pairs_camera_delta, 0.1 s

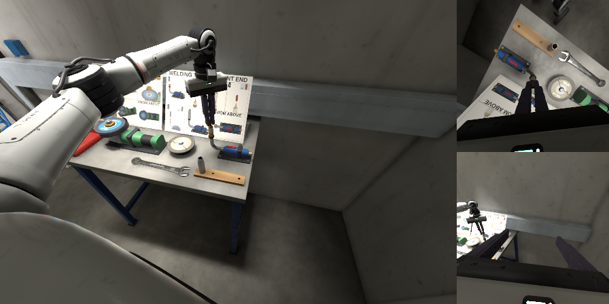R 363 -50 115, 3 -45 89, 99 10 2, 128. L -71 -118 623, 0 72 69, -89 32 -34, 8. Base. Head 25 43. Camera 510, 0 -73 -69

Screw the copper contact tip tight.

R: position x=+0 y=+0 z=+0 | L: position x=+0 y=+1 z=+0 rotation rx=+0.0 ry=+21.4 rz=+20.3 grip=-8 | base forward=+0 left=+0 turn_left=+0.0 | head pan=-0.1 tilt=+0.0
